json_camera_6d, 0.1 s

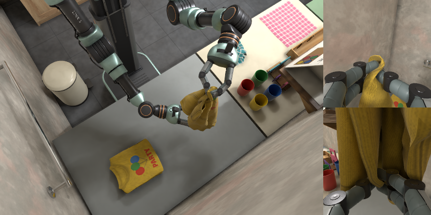R 164 45 1051, 99 16 5, -13 94 -33, 0, tips 0 -7 146, 12 3 147, -12 5 148. L 143 -46 702, -35 93 -11, -93 -34 11, 0, tips 0 5 143, 12 -5 146, -12 -9 146. Base. Camera 1197, 1 -33 -94
{"right": {"position": [0.164, 0.045, 1.051], "rotation": [0.097, -0.315, -0.944, -0.133, 0.936, -0.326], "gripper": 0.000, "thumb": [0.000, -0.007, 0.146], "index": [0.012, 0.003, 0.147], "middle": [-0.012, 0.005, 0.148]}, "left": {"position": [0.143, -0.046, 0.702], "rotation": [-0.064, -0.145, -0.987, -0.934, -0.340, 0.111], "gripper": 0.000, "thumb": [0.000, 0.005, 0.143], "index": [0.012, -0.005, 0.146], "middle": [-0.012, -0.009, 0.146]}, "base": [0.000, 0.000, 0.000]}

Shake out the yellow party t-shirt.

{"right": {"position": [0.162, 0.045, 1.049], "rotation": [0.097, -0.315, -0.944, -0.133, 0.936, -0.326], "gripper": 0.000, "thumb": [0.000, 0.021, 0.128], "index": [0.012, -0.020, 0.134], "middle": [-0.012, -0.019, 0.133]}, "left": {"position": [0.145, -0.049, 0.702], "rotation": [-0.065, -0.138, -0.988, -0.934, -0.341, 0.109], "gripper": 0.000, "thumb": [0.000, -0.003, 0.140], "index": [0.012, 0.002, 0.142], "middle": [-0.012, 0.000, 0.142]}, "base": [0.000, 0.000, 0.000]}
